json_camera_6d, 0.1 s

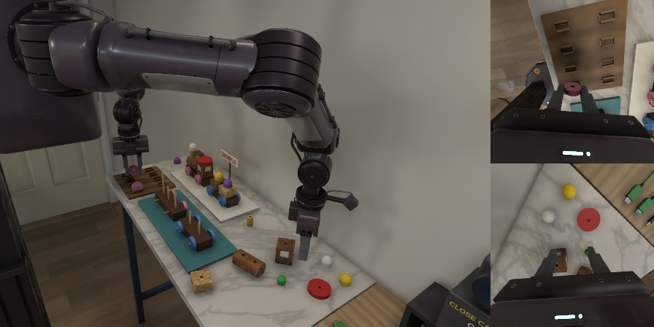R 142 200 792, -4 90 43, -21 41 -89, 57. L -383 25 1121, -4 90 43, 94 -11 32, 31. Base. Camera 604, 4 -90 -43
{"right": {"position": [0.142, 0.200, 0.792], "rotation": [0.976, 0.127, -0.175, -0.212, 0.410, -0.887], "gripper": 0.057}, "left": {"position": [-0.383, 0.025, 1.121], "rotation": [-0.336, -0.420, 0.843, 0.941, -0.108, 0.322], "gripper": 0.031}, "base": [0.000, 0.000, 0.000]}

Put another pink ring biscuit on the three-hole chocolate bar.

{"right": {"position": [0.142, 0.200, 0.791], "rotation": [0.976, 0.127, -0.175, -0.212, 0.411, -0.887], "gripper": 0.057}, "left": {"position": [-0.369, 0.032, 1.100], "rotation": [-0.180, -0.431, 0.884, 0.983, -0.038, 0.182], "gripper": 0.029}, "base": [0.000, 0.000, 0.000]}
